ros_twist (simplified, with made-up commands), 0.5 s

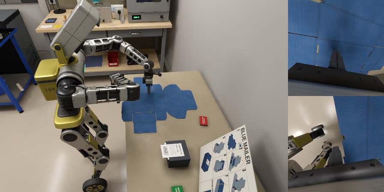R 270 66 31, 0 0 -100, 99 -14 0, 0. L 505 121 33, -3 -25 -97, -14 -96 25, 0. Base. Camera 276 -885 945, 14 72 -68, 98 -19 0

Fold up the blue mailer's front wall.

right_twist: {linear: {x: 0.035, y: -0.005, z: -0.032}, angular: {x: 0.00, y: 0.00, z: 0.00}}
right_gripper: {position: 0.000}
left_twist: {linear: {x: 0.001, y: 0.001, z: -0.047}, angular: {x: 0.00, y: 0.00, z: 0.00}}
left_gripper: {position: 0.005}
cmd_vel: {linear: {x: 0.000, y: 0.000}, angular: {z: 0.000}}
